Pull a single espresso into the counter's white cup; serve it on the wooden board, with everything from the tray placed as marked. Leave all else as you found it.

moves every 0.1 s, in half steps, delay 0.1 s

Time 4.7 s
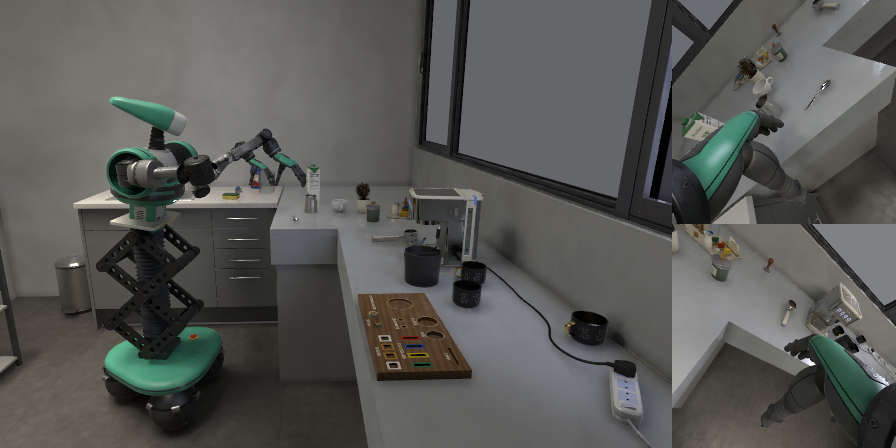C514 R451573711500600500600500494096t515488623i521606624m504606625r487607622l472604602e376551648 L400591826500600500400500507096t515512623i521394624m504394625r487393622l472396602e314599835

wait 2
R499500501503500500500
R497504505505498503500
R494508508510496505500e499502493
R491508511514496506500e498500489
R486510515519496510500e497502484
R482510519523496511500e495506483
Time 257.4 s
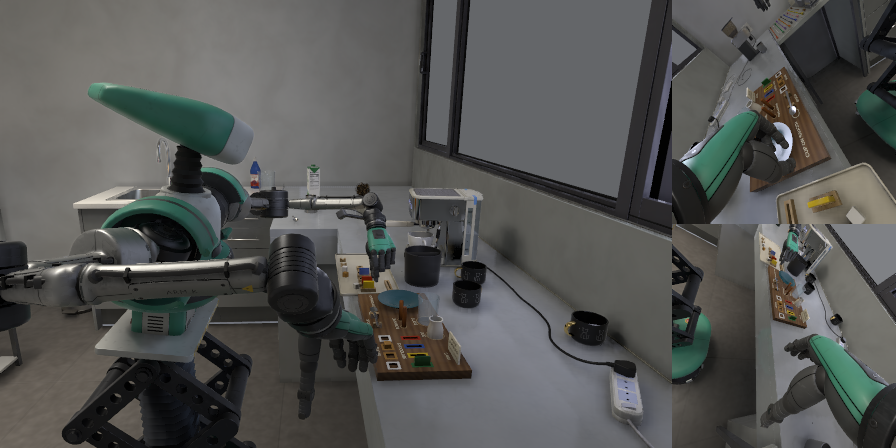C514 R499585378500600500544500590096t515488623i521606624m504606625r487607622l472604602e409541353 L529612552502600493487507599008t515470625i515437626m507457574r490460566l478461560e447571599

L487522560e480492510
L491518538
hold
hold
hold
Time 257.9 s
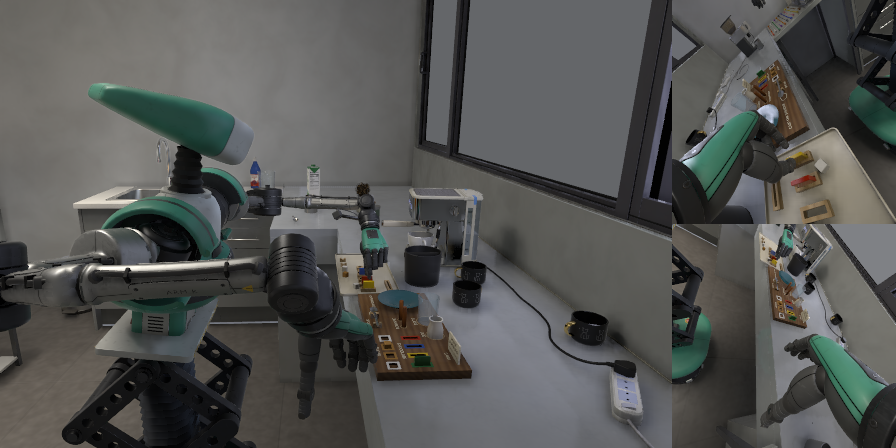C514 R499585378500600500544500590096t515488623i521606624m504606625r487607622l472604602e409541354 L526616563501600493487507599008t515470625i515437626m507457574r490460566l478461560e444570601

L501512499500504500500
L503526500499506499500
L501532501
L501528501
L499516499
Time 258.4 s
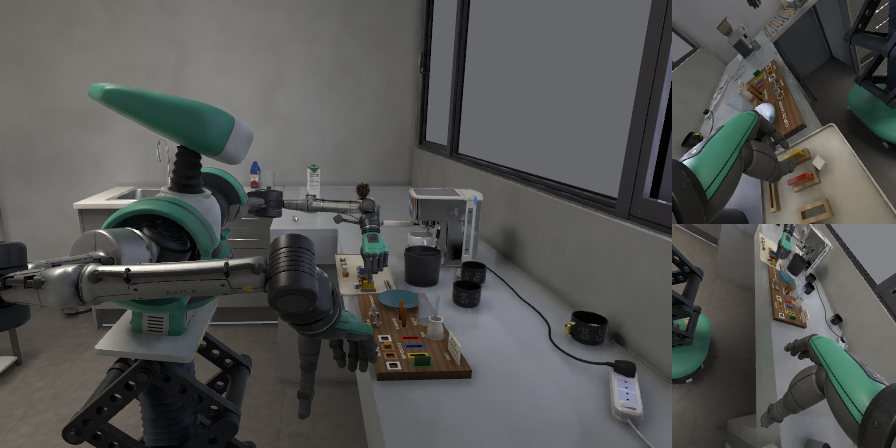C514 R499585378500600500544500590096t515488623i521606624m504606625r487607622l472604602e409541354 L527620563501600492489508599008t515470625i515437626m507457574r490460566l478461560e445571600

L499506499
hold
hold
Lt500497500i501505500
Lt500494500i501507500
Li501507500
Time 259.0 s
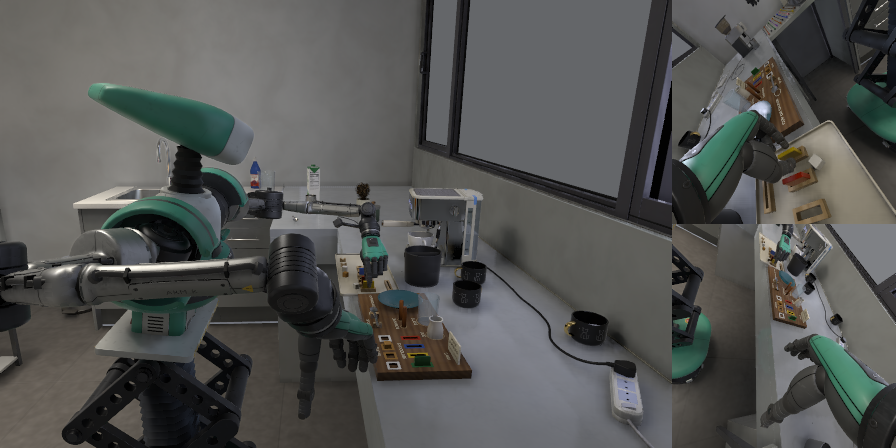C514 R499585378500600500544500590096t515488623i521606624m504606625r487607622l472604602e409541354 L527622563501600492489508599007t515469625i515438626m507457574r490460566l478461560e445572600

Lt500495500i501507500
Lt500495500i501506499
Lt500498499i500504499
Lt500494497i501507497m500500499r500500499l501500499
Lt501490496i502511496m500500497r500500497l501500497
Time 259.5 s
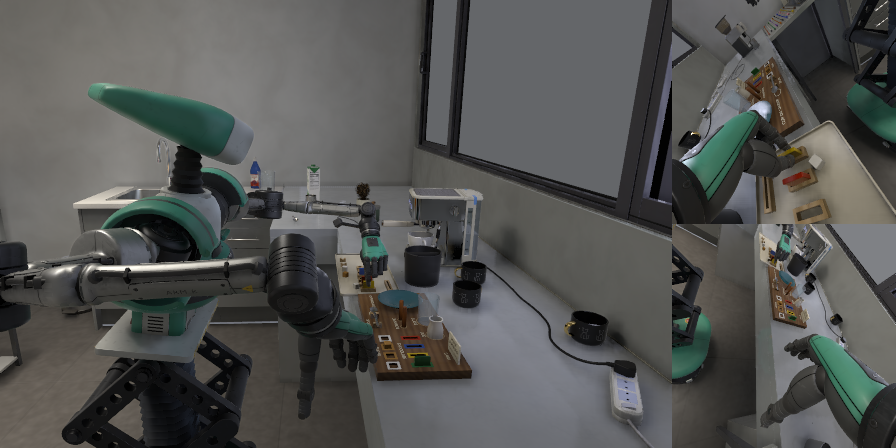C514 R499585378500600500544500590096t515488623i521606624m504606625r487607622l472604602e409541354 L527622563501600492489508599000t515464625i516445626m507457574r490460566l478461560e445572600

L500496500t501487496i502512496
L500478500m500500497r500500497l501500497
L500458497m500500497r500500497l501500497
L505446479t501489496i502512495m500500497
L511442455m500500497r500500497l500500498
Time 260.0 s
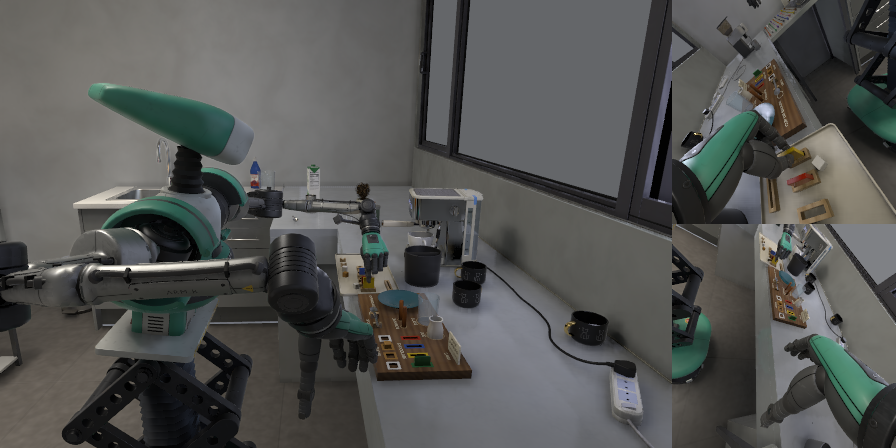C514 R499585378500600500544500590096t515488623i521606624m504606625r487607622l472604602e409541354 L527617563501600492489508599000t515463624i516446626m507456570r490460562l479461555e445570600

L517450426m500500497r500499497l500500498
L520464405e538498482
L524472392m500500497r500499497l500499498e545500476
L525474389500498500500e551502470
L525476387e554504465
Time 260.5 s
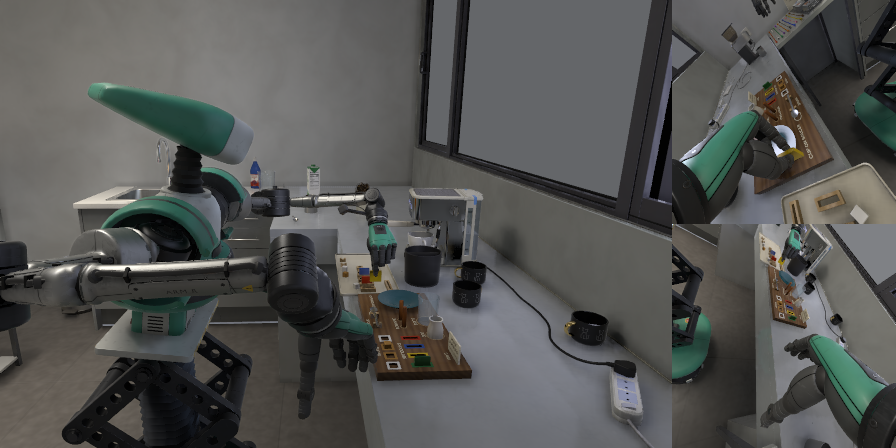C514 R499585378500600500544500590096t515488623i521606624m504606625r487607622l472604602e409541353 L532606541501600493489507599000t515463624i516446626m507456566r490459558l479460552e456570595

L523476388t502489497m500499498r500499499l500499499e556502461
L526476388e559498455
L525476389
L525476387t502488496i502511496r499499499l500499500
L526474388499498499500
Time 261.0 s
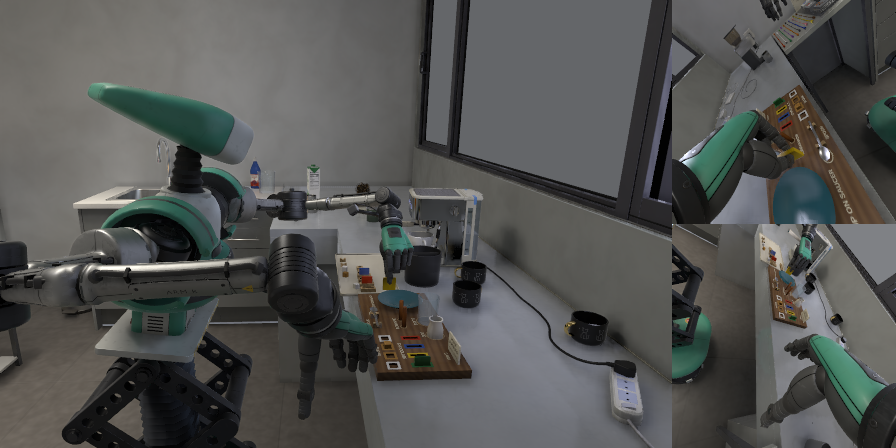C514 R499585378500600500544500590096t515488623i521606624m504606625r487607622l472604602e409541354 L537601515500600493489507599000t515463624i516446626m507455563r490458556l478459551e468570585

L523476388
L525474389e552482429
L525476389500498500500e550478423
L524480392e544480420
L521500398e536490423
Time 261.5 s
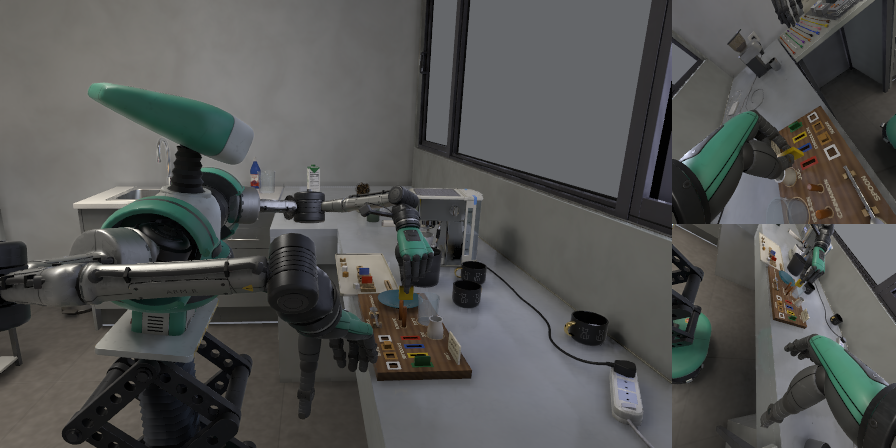C514 R499585378500600500544500590096t515488623i521606624m504606625r487607622l472604602e409541354 L544594483500600493487507599000t515463624i516446626m507455563r490458556l478458551e485566562

L519518410
L513544440
L507562469
L502574490
L501572499
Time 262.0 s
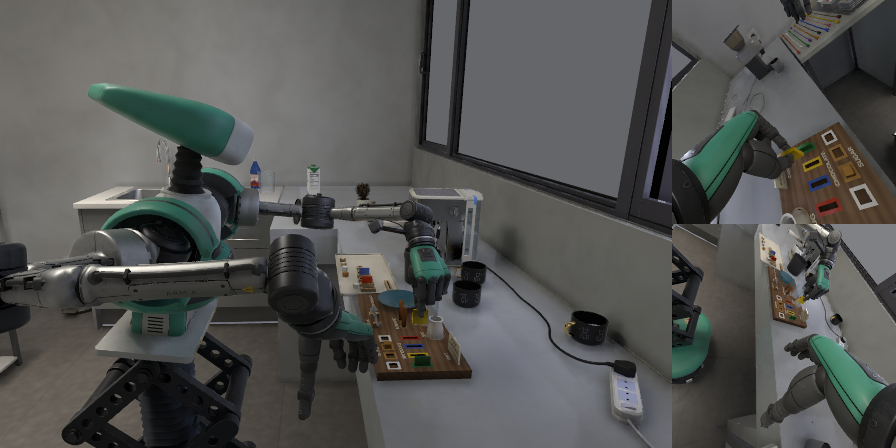C514 R499585378500600500544500590096t515488623i521606624m504606625r487607622l472604602e409542354 L548601466500600493487507599000t515463624i516446626m507455563r490458556l478458551e488568551

L500564503
L500552503
L499532501
hold
hold
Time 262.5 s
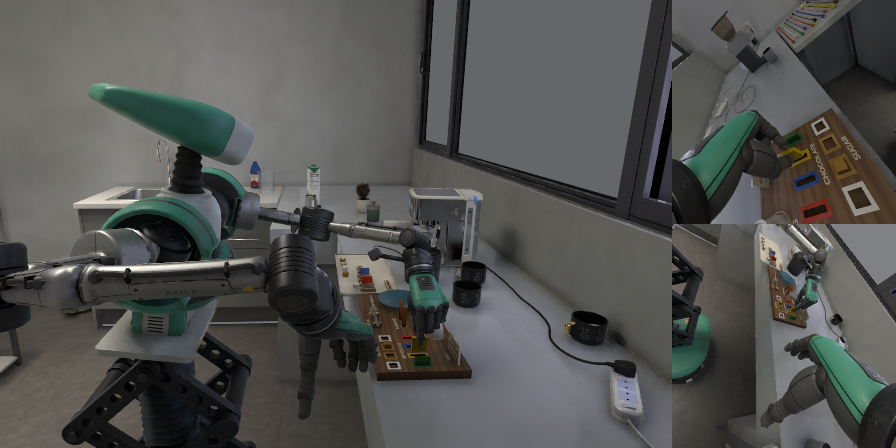C514 R499585378500600500544500590096t515488623i521606624m504606625r487607622l472604602e409542354 L548616466500600492487508599000t515463624i516446626m507455563r490458556l478458551e487576551

hold
hold
L500500500500500497500
L500500500500500494500
L497502500501498489500e495494518
L494502500501498483500
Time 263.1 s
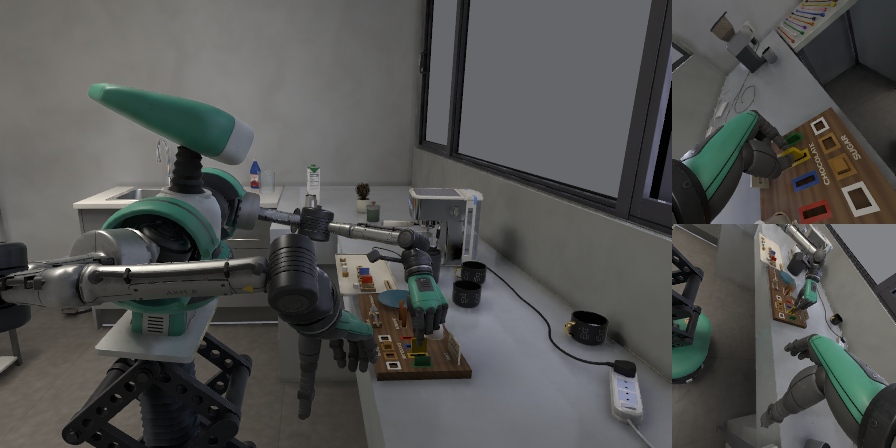C514 R499585378500600500544500590096t515488623i521606624m504606625r487607622l472604602e409542354 L548616466502600493487508599000t515463624i516446626m507455563r490458556l478458551e487576551

L493502498500500482500
L494504500501500486500
L497504500500500492500
L499506501
L500506500
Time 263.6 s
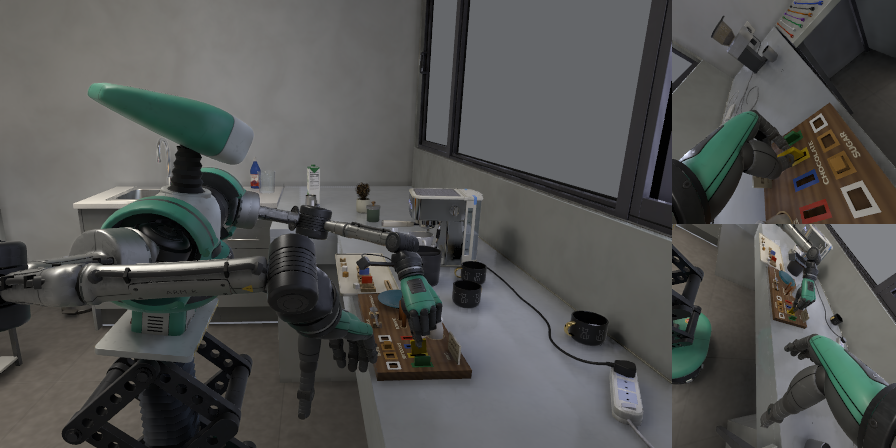C514 R499585378500600500544500590096t515488623i521606624m504606625r487607622l472604602e409541354 L547618466515599493487509599000t515463624i516446626m507455563r490458556l478458551e485576556

L497504500500500503500
L496502498500500506500
L500504500500500508500
L503504500498500513500
L506504500499500514500
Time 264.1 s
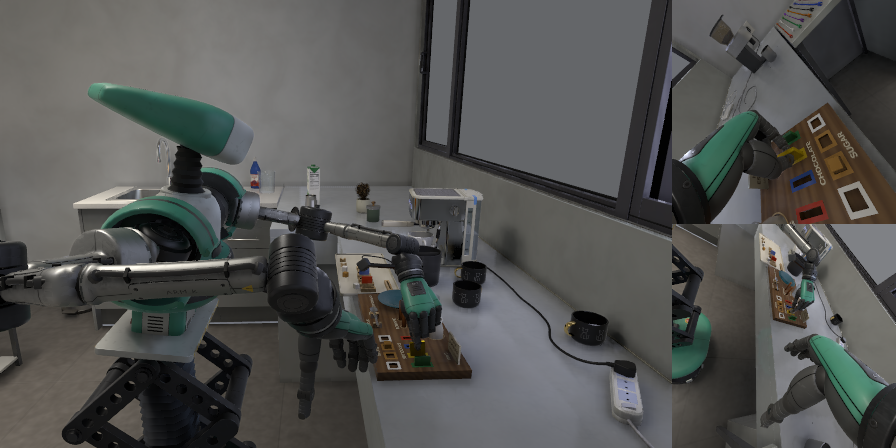C514 R499585378500600500544500590096t515488623i521606624m504606625r487607622l472604602e409541354 L547619466510599493487508599000t515463624i516446626m507455563r490458556l478458551e485577555

L506502500501500513500
L503504500500500508500
L501508501
L501510501
L500508500
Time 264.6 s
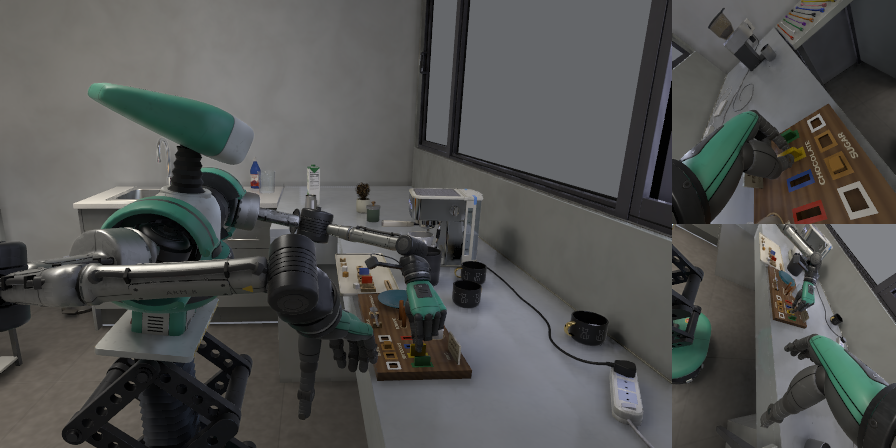C514 R499585378500600500544500590096t515488623i521606624m504606625r487607622l472604602e409541354 L548620466502600492486508599000t515463624i516446626m507455563r490458556l478458551e486577552

L500506500
hold
hold
hold
L500500500t501494498i501506498
Lt501500500i500501500
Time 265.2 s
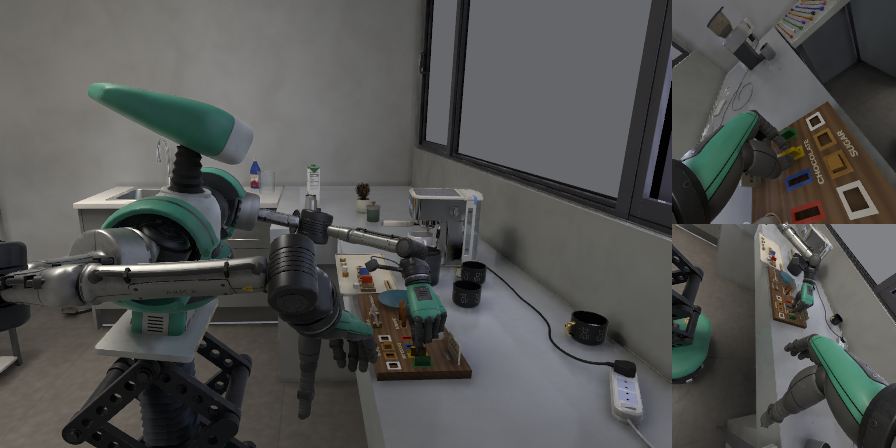C514 R499585378500600500544500590096t515488623i521606624m504606625r487607622l472604602e409541354 L548622466503600492486508599000t515463624i516446626m507455563r490458556l478458551e486578552

Lt500501500i500499500
Lt500502500i500498500
Lt500502500
Lt500502500i500497500
Lt500505500i499493500m500500502r500500503l501502502
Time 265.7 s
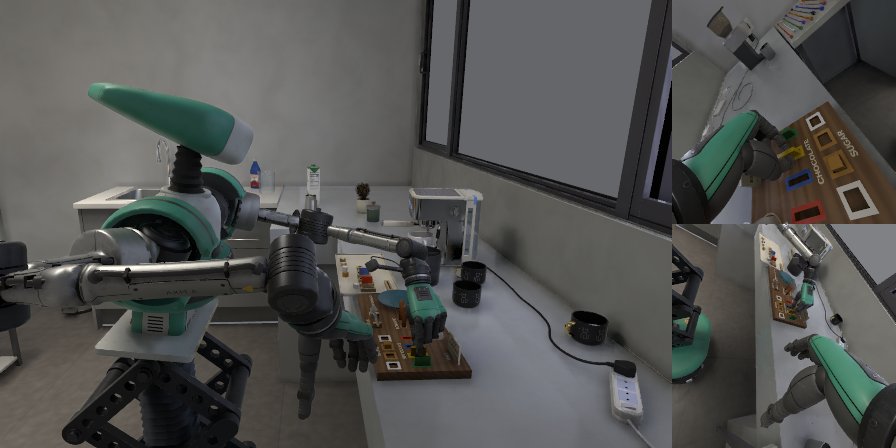C514 R499585378500600500544500590096t515488623i521606624m504606625r487607622l472604602e409541354 L548622466502600492486508599002t515466624i516443626m507455563r490458556l478458551e486578551

Lt500503500m500501507r500501504l501503503
Lm500500505r500502507l501502505
Lm500500503
L500488500m500500502r500500504l500500503
L500470500r500500502
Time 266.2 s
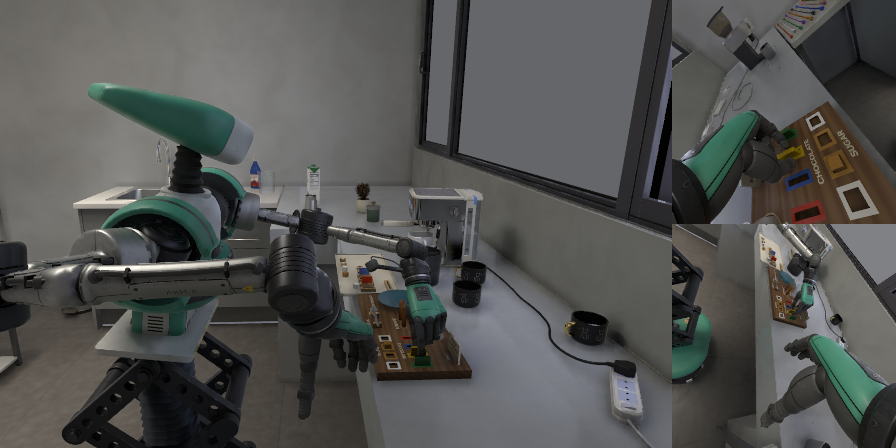C514 R499585378500600500544500590096t515488623i521606624m504606625r487607622l472604602e409541354 L548622466502600492486508599008t515469624i516437626m507456569r490460563l479461556e486578551

L500448500m500500502r500500502l500500502
L500430500m499500502
L496424514m499500502r500500502l501500502e505462517
L492432536m500500502
L486452566m500500502
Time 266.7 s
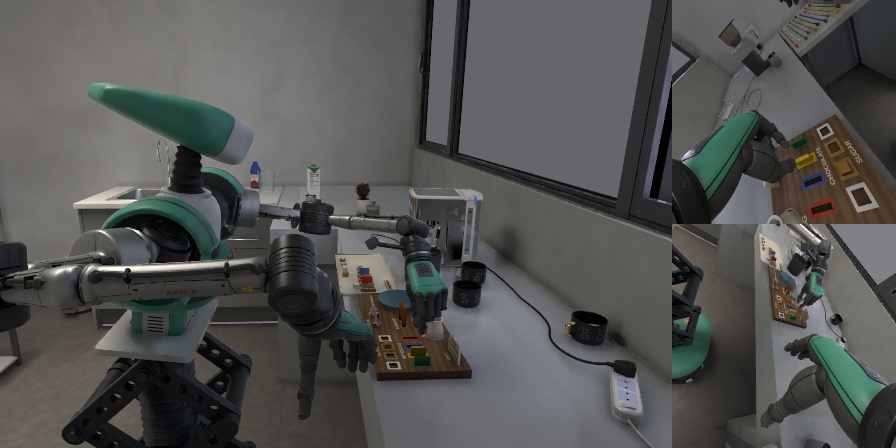C514 R499585378500600500544500590096t515488623i521606624m504606625r487607622l472604602e409541354 L547605469503600492486508599008t515469624i516437626m506456572r490459566l479461559e487570555

L484472590m500500502
L481492605
L480504612501502501500
L478512613e452506572
L480512612e449500569
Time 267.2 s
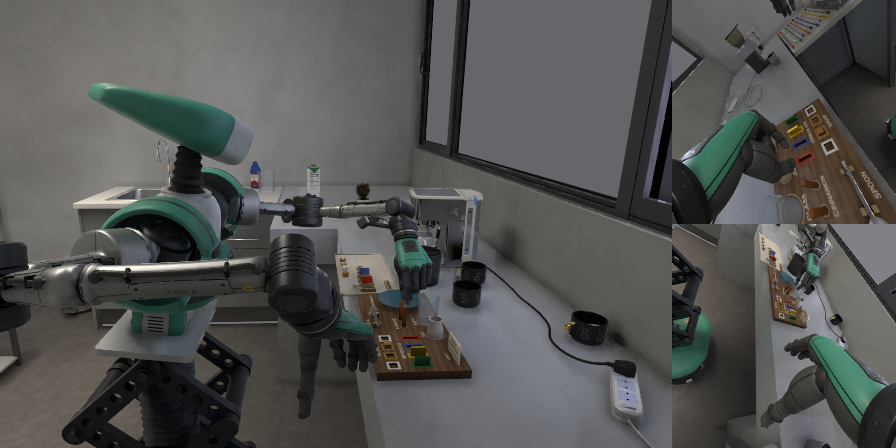C514 R499585378500600500544500590096t515488623i521606624m504606625r487607622l472604602e409541354 L542603495503600493487508599008t515469624i516437626m506456574r490459566l479461559e477571575

L480512612500502503500e447500564
L478514613e447502558
L478514613
L480512612500502500500
L480512612
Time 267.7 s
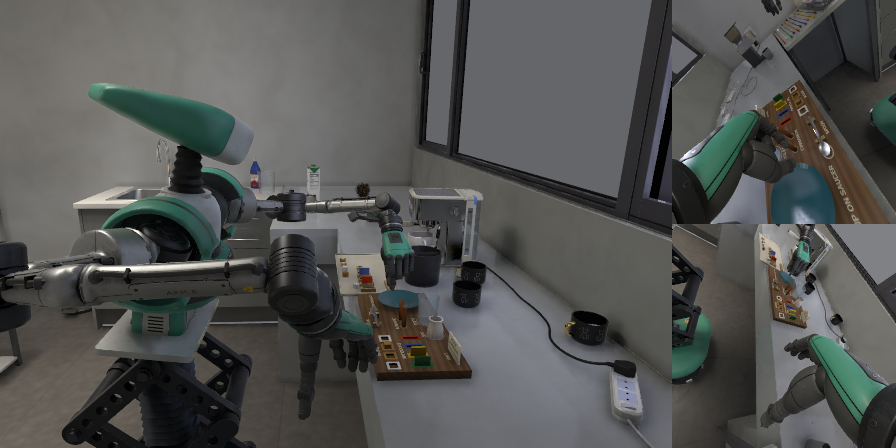C514 R499585378500600500544500590096t515488623i521606624m504606625r487607622l472604602e409541354 L538606522502600492488508599008t515469624i516437626m506456574r490459566l479461559e466571587

L480510612501502501500
L479512615
L479512615e457488527
L478512613500502503500e462486523
L478512611e468488518
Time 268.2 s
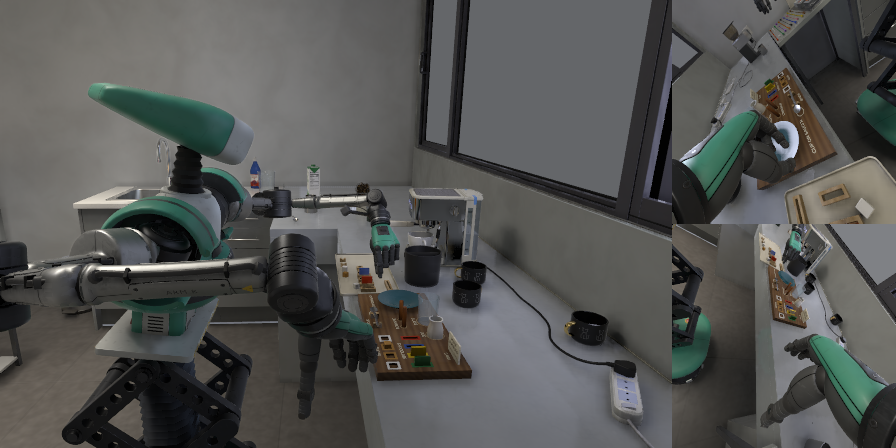C514 R499585378500600500544500590096t515488623i521606624m504606625r487607622l472604602e409541354 L532609554502600492489508599008t515469624i516437626m506456574r490459566l479461559e451570598

L478514611
L481512611
L481512608501502501500
L481514602
L482516585
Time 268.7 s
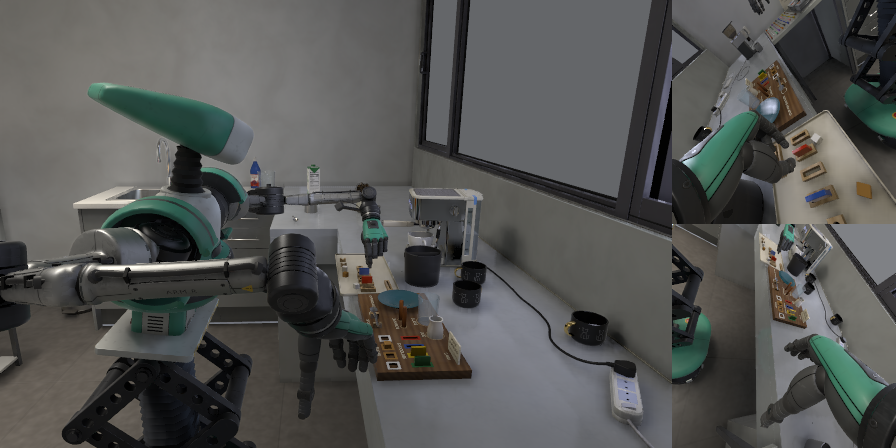C514 R499585378500600500544500590096t515488623i521606624m504606625r487607622l472604602e409541354 L527612582501600492491508599008t515469624i516437626m506456574r490459566l479461559e446569600

L486520566
L492516542
L498510518
L500502503
hold
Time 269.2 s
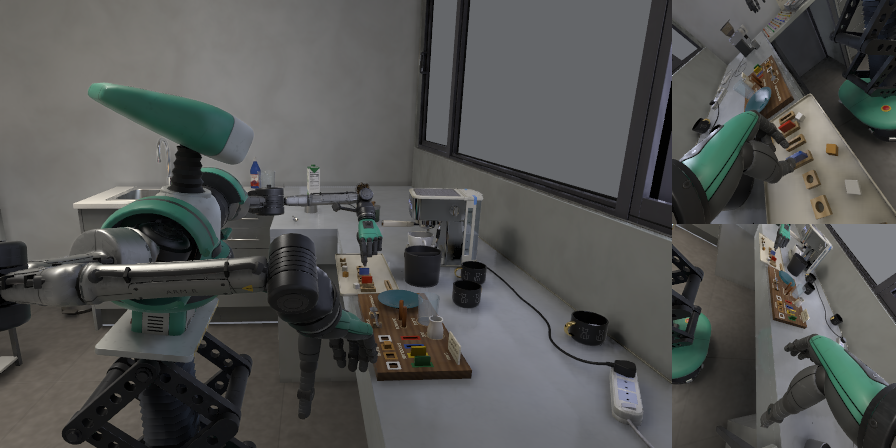C514 R499585378500600500544500590096t515488623i521606624m504606625r487607622l472604602e409541354 L525616592501600492491508599008t515469624i516437626m506456574r490459566l479461559e446570600

hold
L500512500
L500526500
L499532499500498500500
L500526500
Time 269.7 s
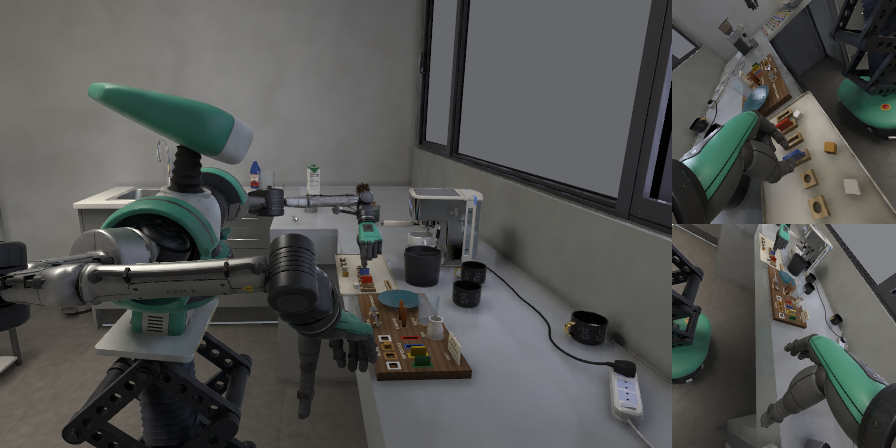C514 R499585378500600500544500590096t515488623i521606624m504606625r487607622l472604602e409541354 L525619591501600492491508599008t515469624i516437626m506456574r490459566l479461559e447570600

L500514500
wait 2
L500500500
Lt500497500i500505499
Lt500495500i501507500
hold
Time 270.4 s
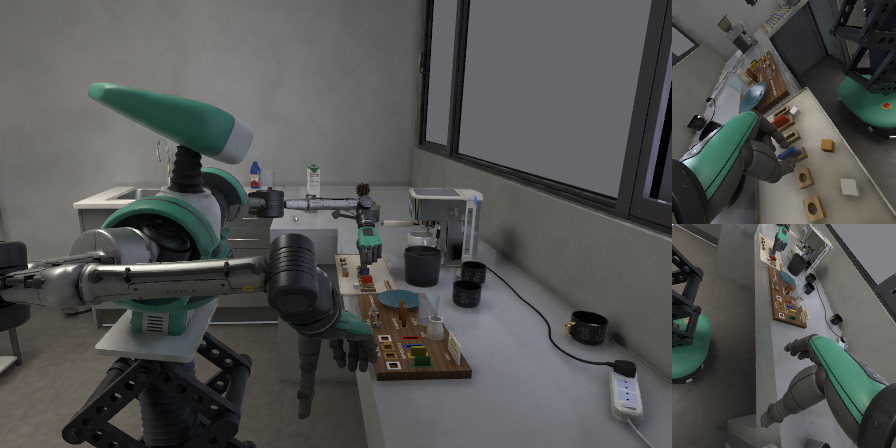C514 R499585378500600500544500590096t515488623i521606624m504606625r487607622l472604602e409541354 L525622591501600492490508599007t515469624i516438626m506456574r490459566l479461559e446571599

Lt500495500i501505500
Lt500496500i501507499
Lt500495500i500506499
Lt500497498i500505498r500500499
Lt501492497i501508497m500500498r500500497l500499498
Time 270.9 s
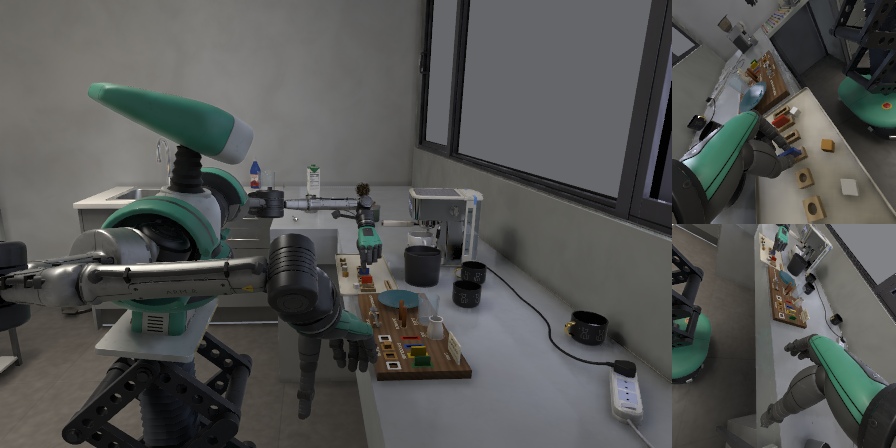C514 R499585378500600500544500590096t515488623i521606624m504606625r487607622l472604602e409541354 L525622591501600492490508599000t515464625i517445626m506456574r490459566l479461559e446571599

L500496500t501488495i502511495m500500497l501500497
L500480500m500500497r500500497l501500497
L500462500t501488496i502511496m500500497r500500497l501500498e498482504
L500442494m500500497l500500498
L502432485m500500497r500500497l500500498
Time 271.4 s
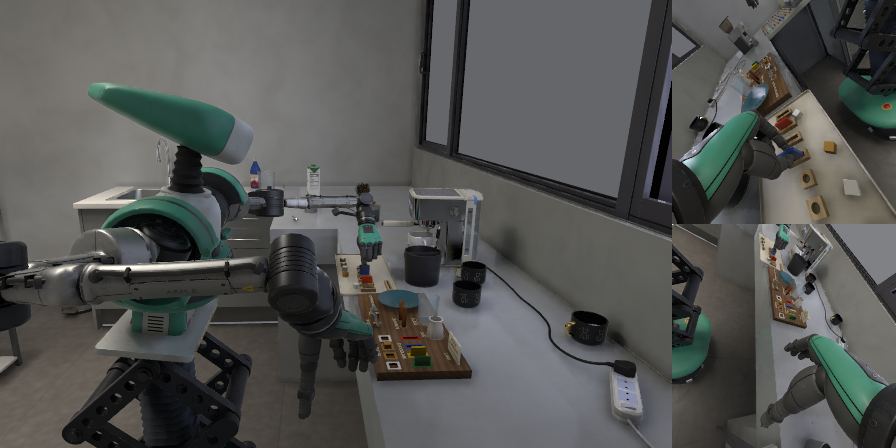C514 R499585378500600500544500590096t515488623i521606624m504606625r487607622l472604602e409541354 L525617591501600492490508599000t515463624i516446625m506456570r490459562l479461556e446569600

L508440458
L514456431m500500497r500499497l500499498
L519472408
L520482396
L520488391m500500497r500499498l500499498e517502492
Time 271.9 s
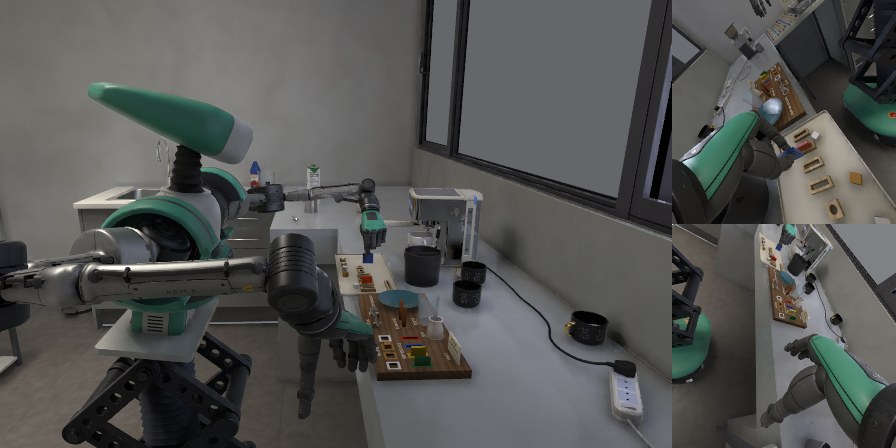C514 R499585378500600500544500590096t515488623i521606624m504606625r487607622l472604602e409541353 L528605576501600493490507599000t515463624i516446626m506456566r490459558l479460553e447568600

L520490391e520500490
L522490392499498499500
L522488392m500499498r500499499l500499499
L520490391
L520490391
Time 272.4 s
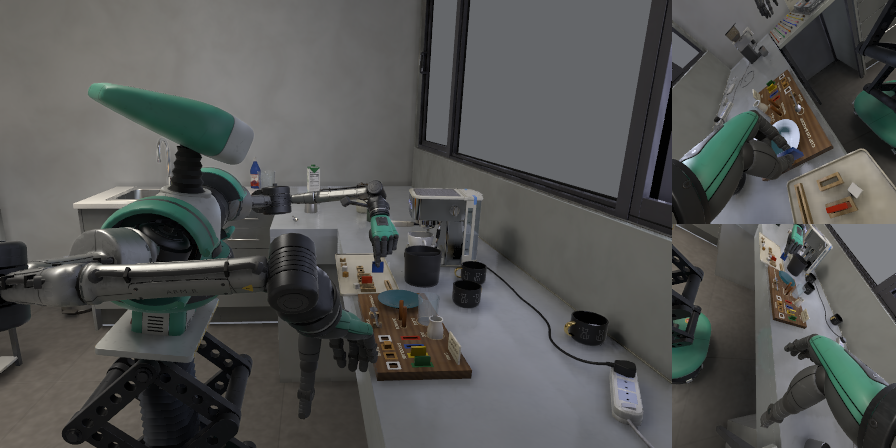C514 R499585378500600500544500590096t515488623i521606624m504606625r487607622l472604602e409541354 L533602548501600493489507599000t515463624i517446626m506455563r490458556l478458551e455569595

L522490392500498500500
L522490392e550500463
L522490392e550496460
L520490391e551498455
L520492391e551500449
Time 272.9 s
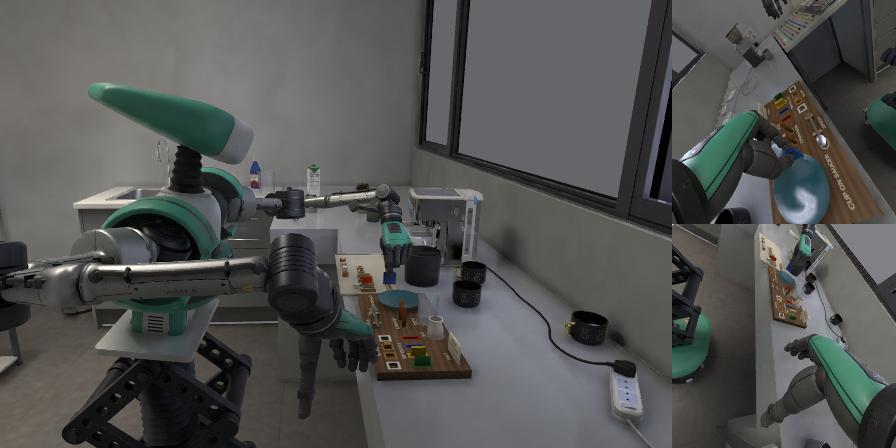C514 R499585378500600500544500590096t515488623i521606624m504606625r487607622l472604602e409541354 L538600522501600493488507599000t515463624i517446626m506455562r490457556l478458551e466569588

L520490391e551498443
L522490392499498499500e550496439
L523492394e548494436
L520498396
L518508403
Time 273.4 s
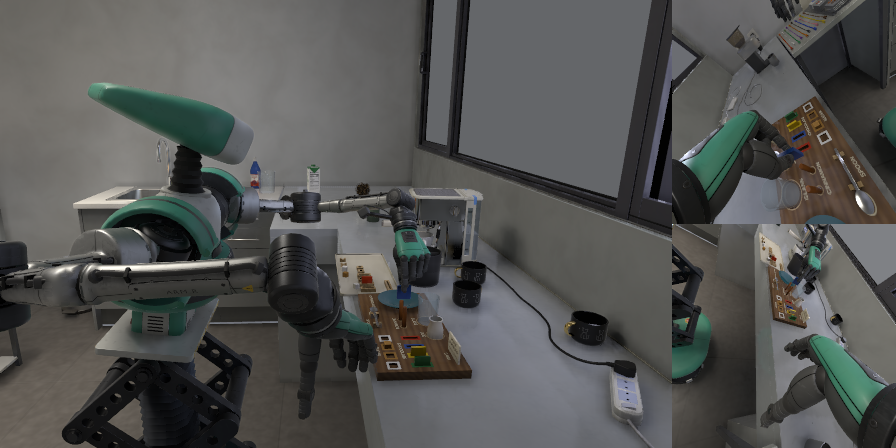C514 R499585378500600500544500590096t515488623i521606624m504606625r487607622l472604602e409541354 L544598494501600493487507599000t515463624i517446626m506455562r490457556l478458551e479568572

L514524420
L510542440
L506558468
L502564487
L500560500e494522500
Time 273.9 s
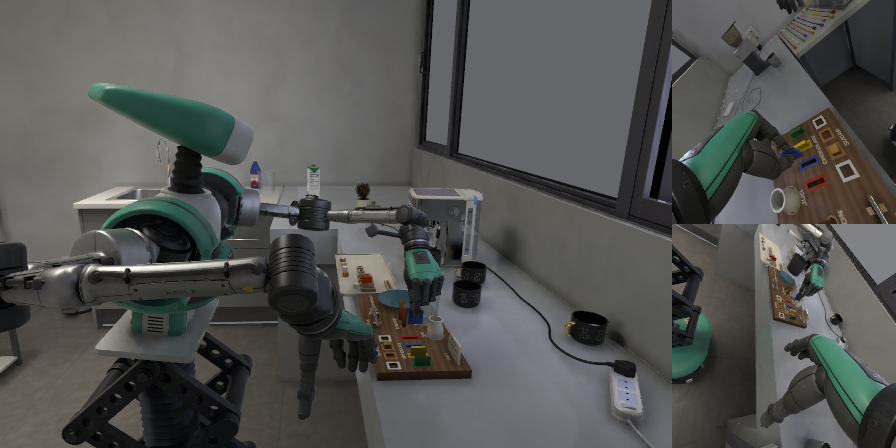C514 R499585378500600500544500590096t515488623i521606624m504606625r487607622l472604602e409541354 L547606476501600493487507599000t515463624i517446626m506455562r490457556l478458551e485571559

L499548501
L500528503
hold
L500500500
hold
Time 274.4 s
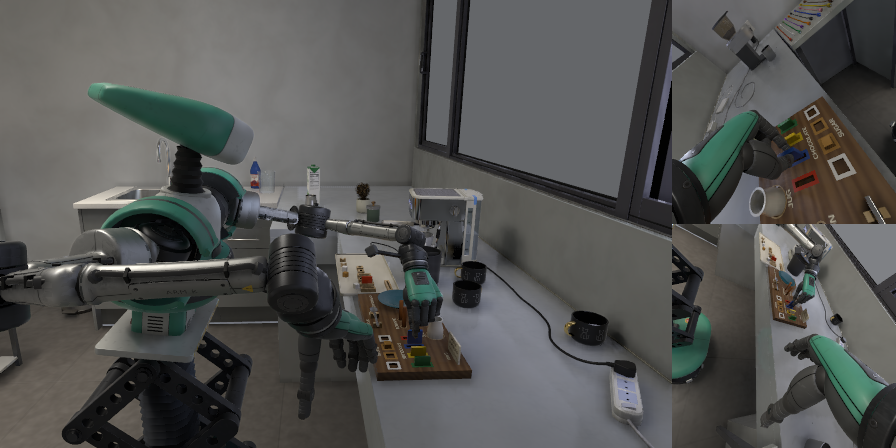C514 R499585378500600500544500590096t515488623i521606624m504606625r487607622l472604602e409541354 L547616475501600492487508599000t515463624i517446626m506455562r490457556l478458551e484576558

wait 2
L500500500500500497500
L497500500499500493500
L494502500499500487500
L494504500500500482500
L494504500499500484500
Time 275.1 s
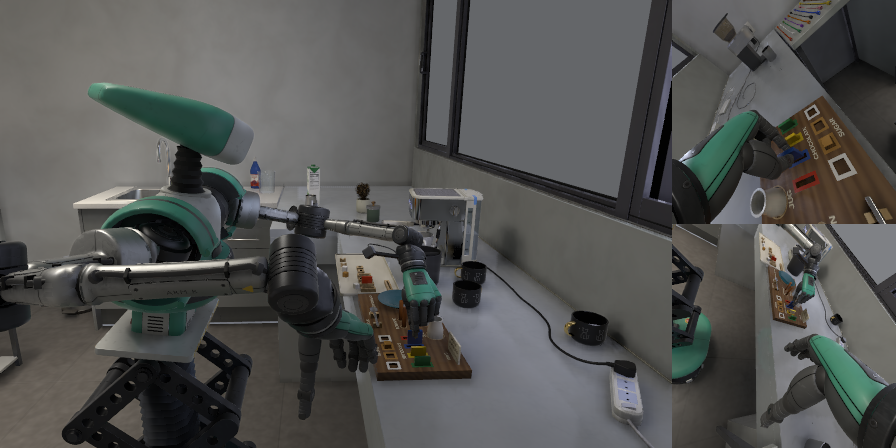C514 R499585378500600500544500590096t515488623i521606624m504606625r487607622l472604602e409541354 L547617475508599492488509599000t515463624i517446626m506455562r490457556l478458551e483576561

L494504500499500490500
L497504500
L500506500
L500506500
L497504500500500503500
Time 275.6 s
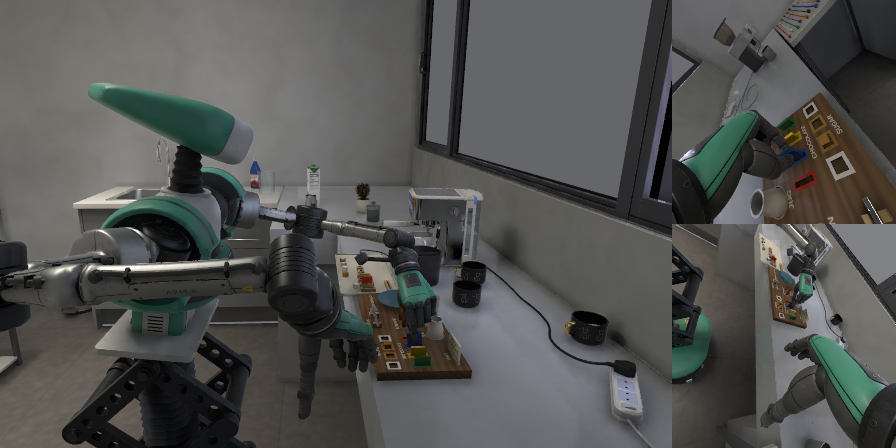C514 R499585378500600500544500590096t515488623i521606624m504606625r487607622l472604602e409541354 L547618475514599492488510599000t515463624i517446626m506455562r490457556l478458551e482577563

L497502500500500508500t503489497
L501502501498500513500
L506504500499500514500
L506504500499500514500
L504504499
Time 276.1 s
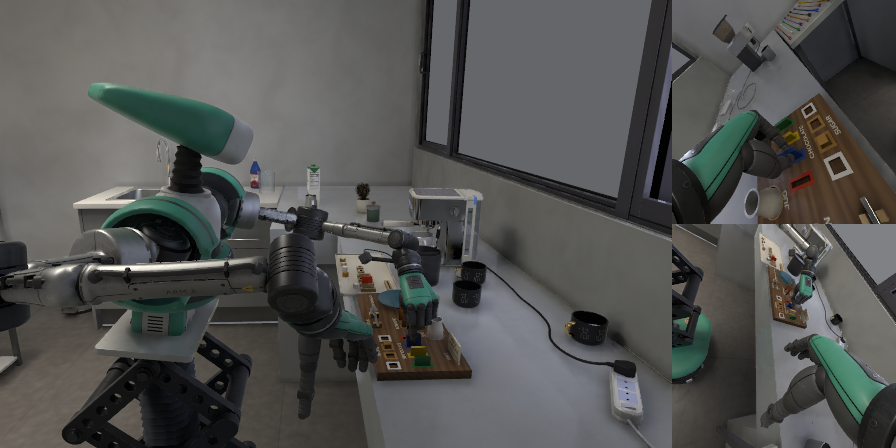C514 R499585378500600500544500590096t515488623i521606624m504606625r487607622l472604602e409541354 L546619475506599491487510599000t516463624i517446626m506455562r490457556l478458551e483578561

L503506500500500506500
L501510501
L500510500500500500500
L500508500
hold
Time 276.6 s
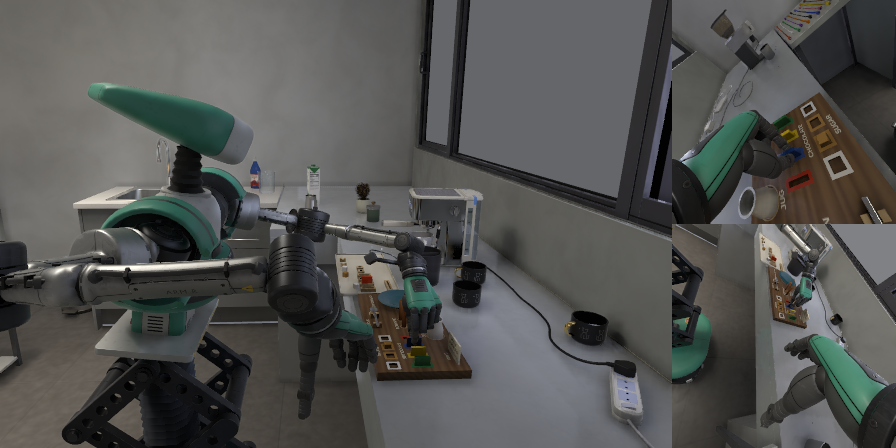C514 R499585378500600500544500590096t515488623i521606624m504606625r487607622l472604602e409541354 L547621475501600491487509599000t516463624i517446626m506455562r490457556l478458551e483579558

hold
Lt501491497i501508497
Lt500497499i500503499
Lt500501500i500499500
Lt500501500i500499500
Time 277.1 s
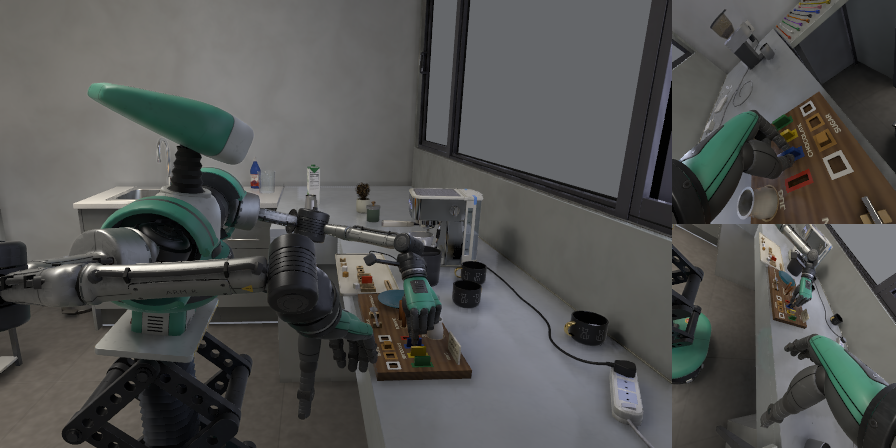C514 R499585378500600500544500590096t515488623i521606624m504606625r487607622l472604602e409541354 L547622475502600491487509599000t515464624i516445626m506455562r490457556l478458551e483579559

Lt500502500i500498500
Lt501502500i500498500
Lt500506500i499493500m500500502r500501501l500501501
Lt500505500r500502504
Lt499503500m500501507l501502505
Lm500501508r500501507l501501503
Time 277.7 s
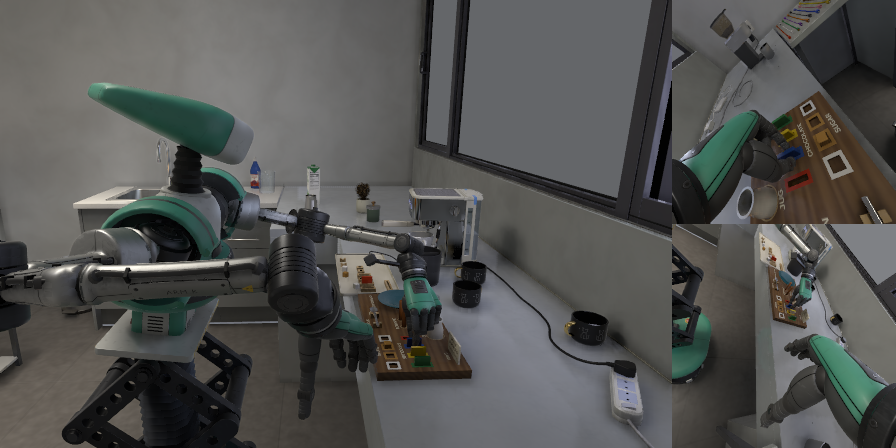C514 R499585378500600500544500590096t515488623i521606624m504606625r487607622l472604602e409541354 L547622475502600491487509599008t515470624i516438626m506455564r490459559l478459552e483579559

L500496500t500499500l501501506
L500480500m500499503r500500504
L500460500m500500502r500500502l500501504
L500440500m500500502r500500502l500500502e507468505
L500428503l500500501e507462507
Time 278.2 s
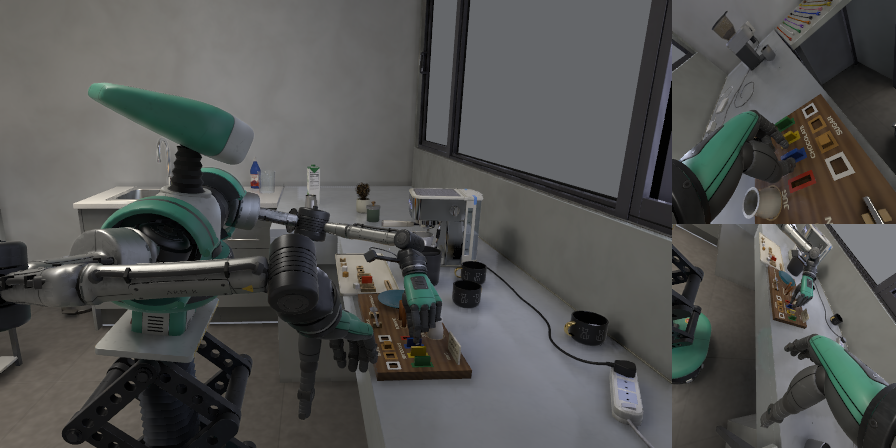C514 R499585378500600500544500590096t515488623i521606624m504606625r487607622l472604602e409541354 L547617475502600491487509599008t515469624i515437626m506456572r490460565l479461559e484576559

L495428521m500500502
L490438543
L485460570
L481484592501502501500
L477502606
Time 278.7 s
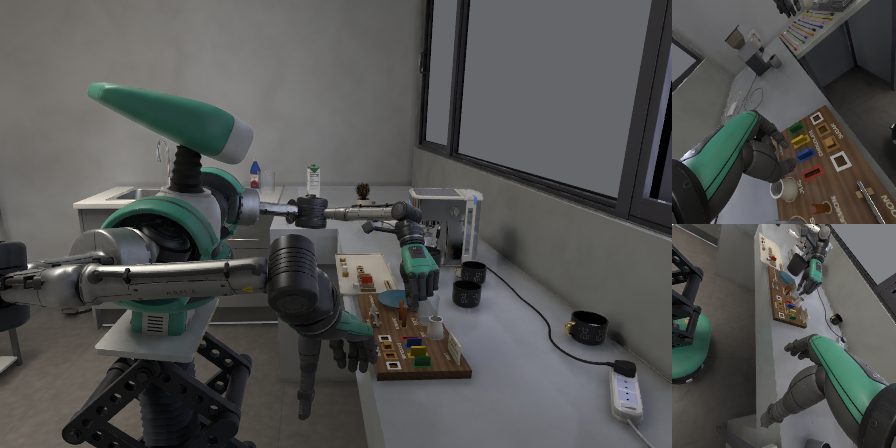C514 R499585378500600500544500590096t515488623i521606624m504606625r487607622l472604602e409541353 L545602486502600491487509599007t515469624i515437626m506456574r490459566l479461559e480571569

L476512608e452504570
L476516608e448502568
L476516608e447502561
L476514608501502501500e446502554
L477514609e448498547
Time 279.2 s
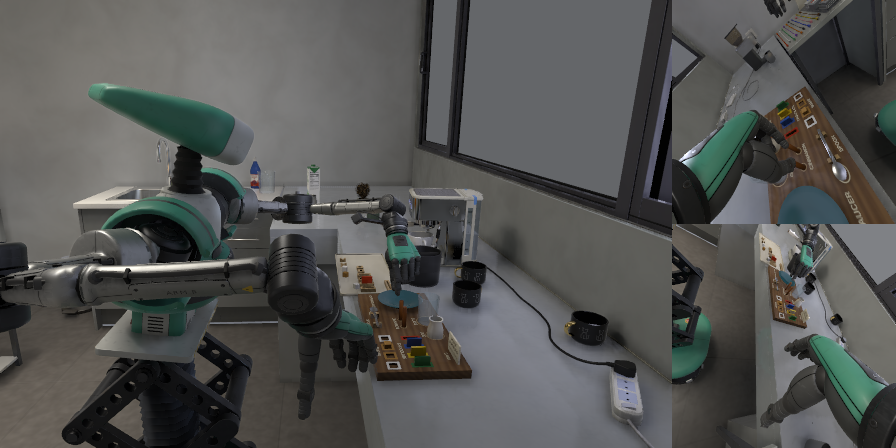C514 R499585378500600500544500590096t515488623i521606624m504606625r487607622l472604602e409542354 L539605514502600492488509599008t515469624i515437626m506456574r490459566l479461559e467572586

L477516609e447498542
L476514608e448496538
L476516608501502501500e454494533
L477516609e456492529
L478514608e458492525
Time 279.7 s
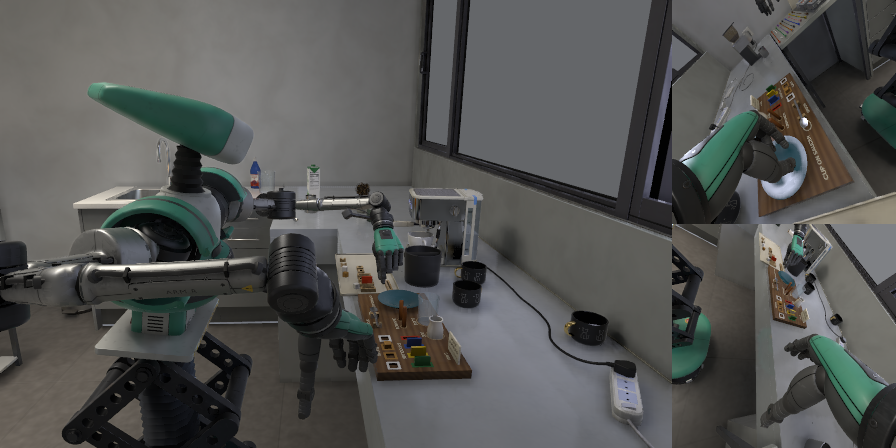C514 R499585378500600500544500590096t515488623i521606624m504606625r487607622l472604602e409541353 L533609542502600492489508599008t515469624i515437626m506456574r490459566l479461559e453571596

L477514606e461492522
L476518602501502501500e469494517
L479518594
L485520573
L489522550
